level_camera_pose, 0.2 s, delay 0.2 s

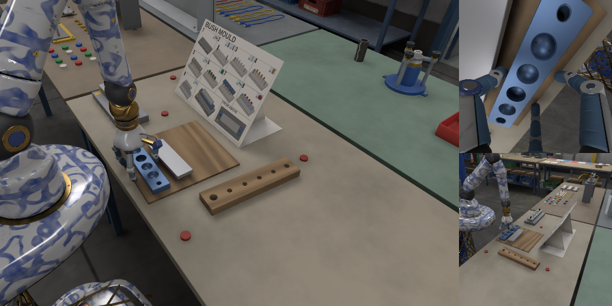R -247 684 738, 1 100 1, -83 1 -56, 83, tips 0 -59 147, 38 22 147, -40 23 147. Base. Camera 707, 2 64 76, 100 -3 0
R438671435501600501417501444083t500500500i500500500m500500500 B500500500

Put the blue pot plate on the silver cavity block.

R438671435501600501417501444073i494496500m507495500
